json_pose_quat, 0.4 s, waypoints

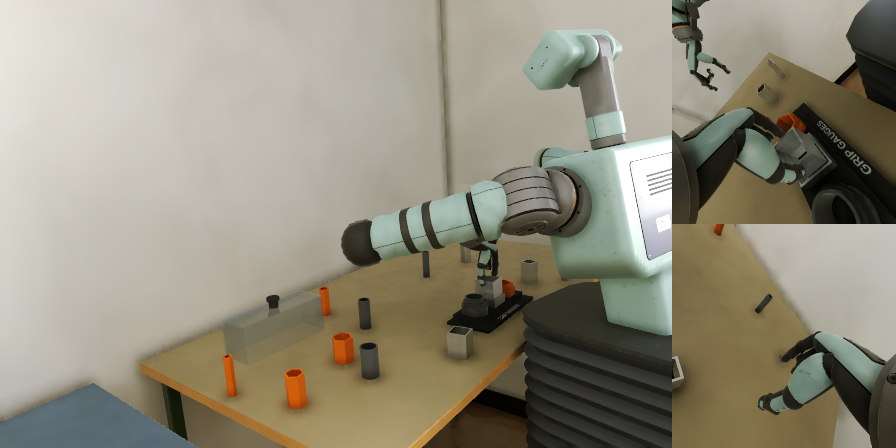R 496 -289 148, 0 0 -100, 89 46 0, 37, tips 12 5 105, 13 73 105, 5 36 62. L 352 17 83, -4 3 -100, -22 97 4, 27, tips 12 -13 104, 13 -69 105, 5 -38 53. Base. Camera -455 1009 507, 81 -56 -20, -58 -81 -8
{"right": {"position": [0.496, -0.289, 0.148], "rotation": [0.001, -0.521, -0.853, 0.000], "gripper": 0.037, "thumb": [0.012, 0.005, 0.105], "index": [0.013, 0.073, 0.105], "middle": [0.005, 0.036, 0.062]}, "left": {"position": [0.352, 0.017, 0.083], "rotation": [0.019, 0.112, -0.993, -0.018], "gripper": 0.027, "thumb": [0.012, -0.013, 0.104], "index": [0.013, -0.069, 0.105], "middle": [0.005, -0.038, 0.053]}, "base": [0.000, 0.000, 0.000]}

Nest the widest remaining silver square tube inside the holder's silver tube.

{"right": {"position": [0.496, -0.289, 0.147], "rotation": [0.002, -0.518, -0.855, 0.000], "gripper": 0.038, "index": [0.013, 0.074, 0.105], "middle": [0.005, 0.037, 0.062]}, "left": {"position": [0.350, 0.019, 0.081], "rotation": [0.003, 0.112, -0.994, -0.002], "gripper": 0.012, "thumb": [0.013, -0.026, 0.102], "index": [0.014, -0.056, 0.105]}, "base": [0.000, 0.000, -0.001]}
